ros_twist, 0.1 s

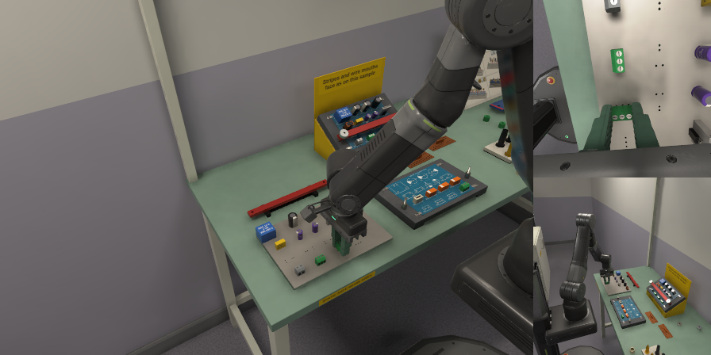R 349 299 24, 0 0 -100, 100 -1 0, 22. Base. Camera -99 684 693, 72 -33 -61, -48 -88 -8

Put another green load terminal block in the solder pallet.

twist: {linear: {x: -0.005, y: -0.138, z: 0.133}, angular: {x: -0.01, y: 0.00, z: -0.52}}
gripper: {position: 0.000}
cmd_vel: {linear: {x: 0.000, y: 0.000}, angular: {z: 0.00}}
